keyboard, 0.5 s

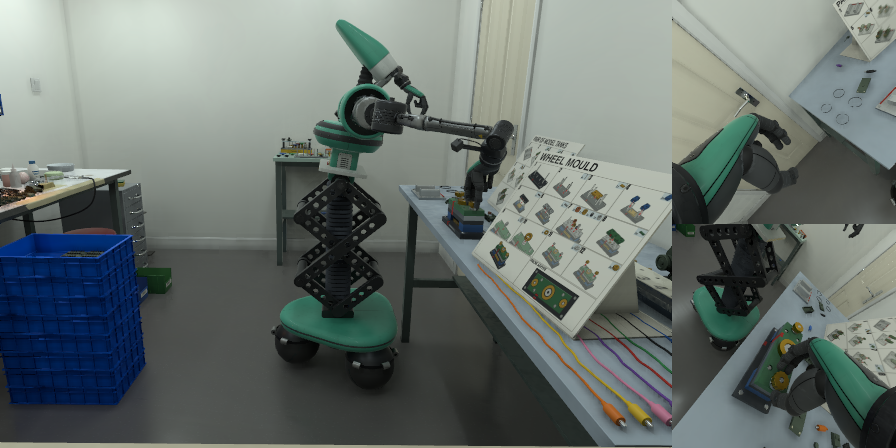R 397 262 1233, 2 100 2, -2 -1 100, 32, tips 15 23 124, 24 70 125, 6 70 125, -10 41 66, -22 39 59. L 384 39 2194, 1 100 0, -97 1 25, 36, tips 15 -21 124, 24 -72 125, 6 -73 126, -10 -40 66, -21 -39 60. Base. Camera 1164, 0 26 97, 100 -2 0

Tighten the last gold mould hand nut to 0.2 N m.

R> x10 thumb 0 5 0 index 0 -5 0 middle 0 -5 0 L> x1
